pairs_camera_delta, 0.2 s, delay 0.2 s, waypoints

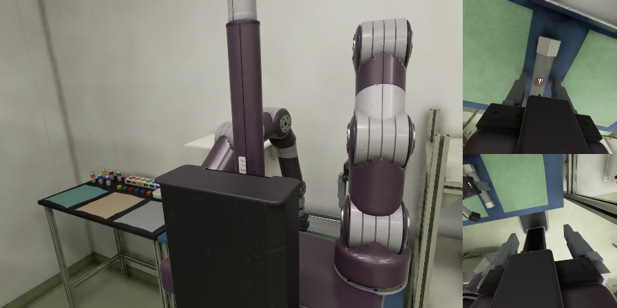R 357 140 832, 6 96 27, 86 9 -51, 94. L 233 332 1118, 6 96 27, 90 6 -42, 52. Base. Camera 1480, -6 -96 -27

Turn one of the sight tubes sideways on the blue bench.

R: position x=-1 y=+0 z=+0 | L: position x=+0 y=+0 z=+0 rotation rx=+0.0 ry=+0.6 rz=-0.1 grip=-3 | base forward=+0 left=+0 turn_left=+0.0
